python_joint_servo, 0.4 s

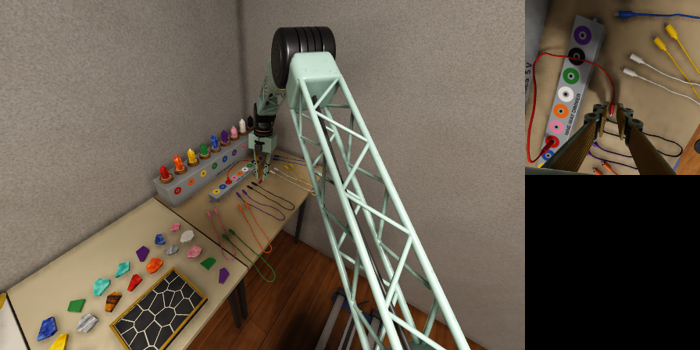R joints -10 58 75 4 52 33, 937 181 45, -9 4 -100, -44 -90 0, 22. Torso joints 155. Base. Head -2 40. Camera 65 207 774, 77 -3 -64, -4 -100 0
arm.servo_j([-0.177, 1.016, 1.301, 0.070, 0.908, 0.584])
arm.gripper.move(0.022)
torso.move(0.155)
base.move(0.000, 0.000, 0.000)
head.move(-0.036, 0.697)

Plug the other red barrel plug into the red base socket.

arm.servo_j([-0.177, 1.033, 1.308, 0.071, 0.882, 0.583])
